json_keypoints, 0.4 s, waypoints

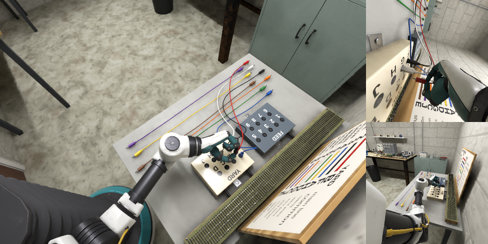R 529 -517 104, -8 -93 -37, 98 -15 14, 0, tips 17 38 106, 19 53 107, 7 45 63, -10 43 56, -22 42 51. Base. Camera 292 -471 694, 40 25 -88, 45 -89 -5
{"arm": {"points": [539.3, -406.2, 147.6, 519.4, -516.0, 102.2, 539.0, -518.9, 105.1], "thumb": [17.0, 38.3, 106.0], "index": [19.0, 52.9, 107.2], "middle": [6.7, 44.7, 62.9], "ring": [-10.0, 43.3, 55.7], "little": [-21.7, 42.0, 50.6]}, "base": [0.0, 0.0, 0.000]}

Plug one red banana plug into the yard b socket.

{"arm": {"points": [542.0, -415.2, 128.6, 519.1, -527.0, 90.0, 538.4, -530.5, 94.0], "thumb": [18.0, 44.3, 104.0], "index": [20.1, 47.9, 105.3], "middle": [6.7, 44.8, 62.9], "ring": [-10.1, 43.6, 55.5], "little": [-20.9, 41.1, 51.3]}}
